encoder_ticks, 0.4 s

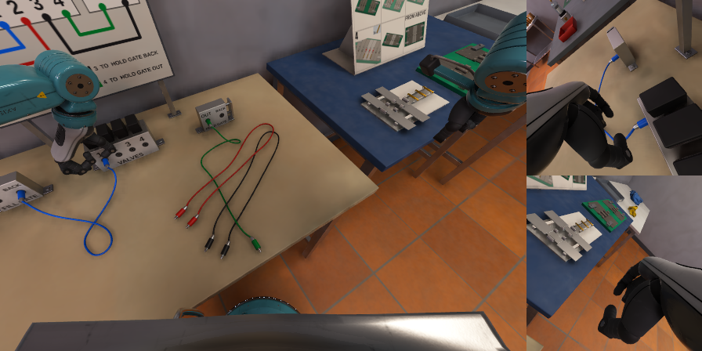R joints 94 69 -79 125 57 -110 108, 455 -382 180, 0 0 -100, 50 -87 0, 10, tips 17 29 106, 18 65 107, 6 44 74. L joints 94 55 -96 91 -99 106 -10, 479 396 74, 15 -10 -98, 67 -72 18, 19, tips 17 -23 107, 17 -71 108, 7 -43 71. Torso joints 272. Base. Head -1 56. Camera 153 -1 495, 56 -1 -83, -2 -100 0
3117,2833,1146,3469,2693,794,3272,10,17,29,106,18,65,107,6,44,74,3123,2671,953,3083,916,3256,1936,19,17,-23,107,17,-71,108,7,-43,71,272,0,0,2048,2034,2686

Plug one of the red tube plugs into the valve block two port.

3117,2833,1146,3469,2693,794,3273,11,17,28,106,18,65,107,6,44,74,3237,2623,829,3094,1171,3244,2297,19,17,-23,106,17,-71,108,7,-43,73,273,0,0,2048,2036,2684
